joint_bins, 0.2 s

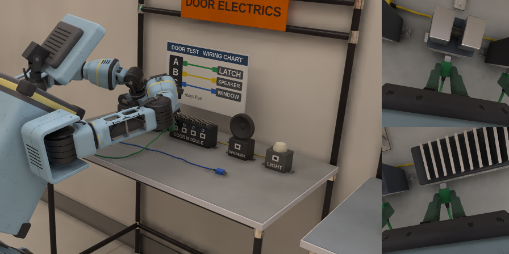R joints 133 18 -93 70 -96 81 -133, 683 -103 63, 34 2 -94, 9 -100 1, 21. L joints 140 8 -104 67 -88 77 -115, 666 38 62, 34 4 -94, 11 -99 0, 21. Torso joints 324. Base. Camera -669 -1451 722, 70 64 -33, 68 -73 5

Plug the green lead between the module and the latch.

127 126 128 124 128 127 126 0 126 127 128 123 128 127 125 0 128 128 128 128
